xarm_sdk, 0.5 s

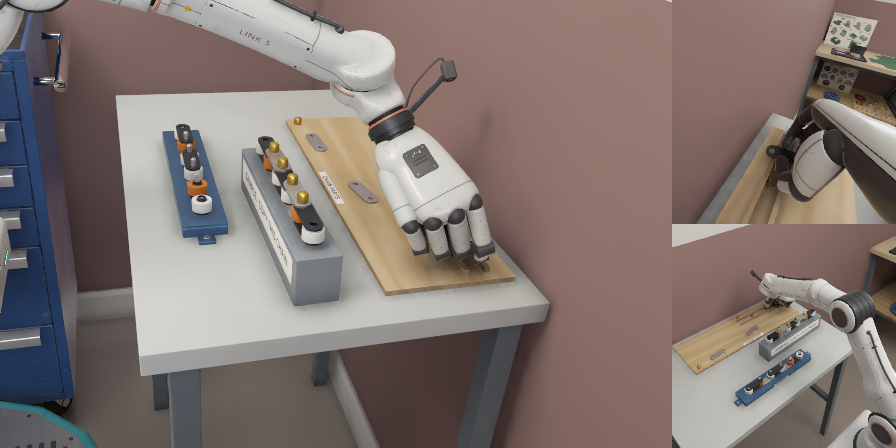R 827 -186 866, 42 3 -91, 7 -100 0, 6, tips 25 46 155, 26 85 157, 9 62 93, -14 58 84, -30 58 75. Base. Camera 373 -928 1392, 28 81 -51, 96 -28 8
arm.set_servo_cartesian([827.2, -186.1, 865.7, -179.7, -24.9, 3.9])
arm.set_gripper_position(39)
arm.move_thumb(24.8, 45.7, 154.8)
arm.move_index(26.2, 84.5, 157.0)
arm.move_middle(9.2, 61.9, 93.5)
arm.move_ring(-14.0, 58.0, 83.6)
arm.move_little(-30.3, 57.7, 75.4)
base.move(0.0, 0.0, 0.0)

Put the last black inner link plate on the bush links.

arm.set_servo_cartesian([816.1, -180.5, 881.9, -180.1, -25.0, 7.0])
arm.set_gripper_position(0)
arm.move_thumb(25.5, 55.1, 151.0)
arm.move_index(27.5, 75.5, 152.7)
arm.move_middle(9.2, 63.6, 89.9)
arm.move_ring(-14.5, 59.6, 80.0)
arm.move_little(-30.4, 58.9, 72.5)
base.move(0.1, 0.1, 0.0)
